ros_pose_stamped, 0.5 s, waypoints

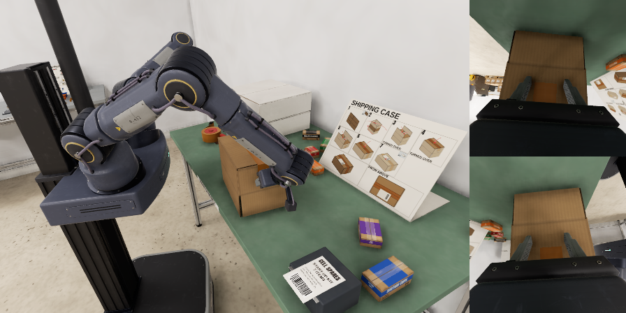R 515 -159 144, -13 75 -64, -98 -17 0, 66. L 460 143 140, 13 -76 -64, 98 18 0, 66. Base. Camera 381 -854 621, 4 88 -48, 99 -10 -9
right_pose: {position: {x: 0.5151, y: -0.1592, z: 0.1443}, orientation: {x: -0.694, y: 0.583, z: 0.325, w: 0.271}}
right_gripper: {position: 0.0658}
left_pose: {position: {x: 0.4602, y: 0.1425, z: 0.1402}, orientation: {x: 0.581, y: 0.695, z: -0.273, w: 0.323}}
left_gripper: {position: 0.0662}
base: {forward: 0.0000, left: 0.0000, turn_left: 0.000}

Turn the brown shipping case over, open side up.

right_pose: {position: {x: 0.5125, y: -0.1464, z: 0.1403}, orientation: {x: -0.693, y: 0.584, z: 0.324, w: 0.271}}
left_pose: {position: {x: 0.4609, y: 0.1362, z: 0.1407}, orientation: {x: 0.581, y: 0.695, z: -0.273, w: 0.323}}
